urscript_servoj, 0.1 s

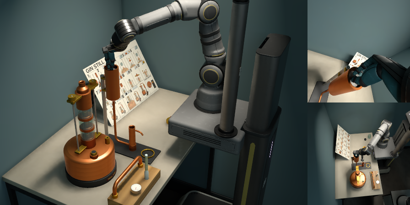R joints -6 6 43 99 -44 73 93, 415 220 1131, 4 1 -100, 85 -53 3, 4, tips 12 29 105, 17 44 106, 3 47 105. Torso joints 575. Base. Camera -402 1390 1841, 40 -75 -53, -88 -47 0
servoj([-0.1036, 0.0976, 0.7445, 1.7308, -0.7633, 1.2707, 1.6190])
rq_move(242)
set_thumb([0.012, 0.029, 0.105])
set_index([0.017, 0.044, 0.106])
set_middle([0.003, 0.047, 0.105])
set_torso([0.575])
set_base([0.000, 0.000, 0.0000])

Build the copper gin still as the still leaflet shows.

servoj([-0.1030, 0.0992, 0.7421, 1.7413, -0.7663, 1.2600, 1.6254])
rq_move(255)
set_thumb([0.012, 0.040, 0.101])
set_index([0.017, 0.038, 0.104])
set_middle([0.004, 0.042, 0.103])
set_base([0.000, 0.000, -0.0001])
